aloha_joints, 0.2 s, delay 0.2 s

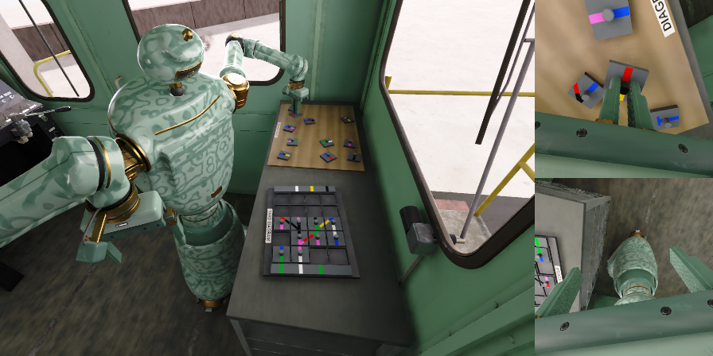R joints 152 74 -106 122 -115 141 -143, 363 -340 251, 0 1 -100, -64 -77 -1, 110. L joints 81 133 -81 127 124 -90 -89, 195 549 66, 1 1 -100, -94 33 0, 11. Torso joints 240. Base. Camera 707 -410 662, -43 58 -69, 83 56 -5
[1.417, 2.324, -1.420, 2.215, 2.159, -1.572, -1.545, 0.10, 2.654, 1.288, -1.852, 2.125, -2.005, 2.454, -2.504, 1.00, 0.240, 0.000, 0.000, 0.000]

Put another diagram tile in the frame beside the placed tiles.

[1.244, 2.103, -1.156, 2.335, 2.198, -1.597, -1.008, 0.00, 2.657, 1.288, -1.852, 2.124, -2.006, 2.458, -2.506, 1.00, 0.239, 0.000, 0.000, 0.000]
